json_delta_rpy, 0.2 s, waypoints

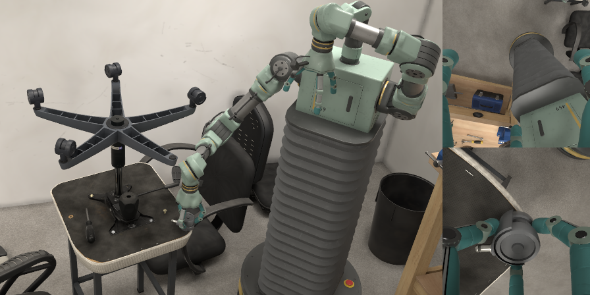R 428 -371 731, 0 0 -100, 42 91 0, 46, tips 0 -31 145, 27 15 145, -28 16 145. L 384 -9 1361, 0 0 -100, 0 -100 0, 142, tips 0 82 147, 71 -41 147, -71 -41 147. Camera 1857 393 2167, -75 -35 -56, -47 88 8

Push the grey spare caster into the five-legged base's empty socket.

{"right": {"position": {"x": 2.5, "y": 2.6, "z": 11.7}, "rotation": {"roll": 0.5, "pitch": -0.6, "yaw": -1.0}, "grip": 0.22, "thumb": {"thumb_x": 0.0, "thumb_y": 25.2, "thumb_z": -11.1}, "index": {"index_x": -31.8, "index_y": -17.4, "index_z": -18.0}, "middle": {"middle_x": 33.1, "middle_y": -19.9, "middle_z": -19.0}}, "left": {"position": {"x": -0.2, "y": -0.1, "z": 0.0}, "rotation": {"roll": -0.1, "pitch": -0.1, "yaw": 0.0}}}
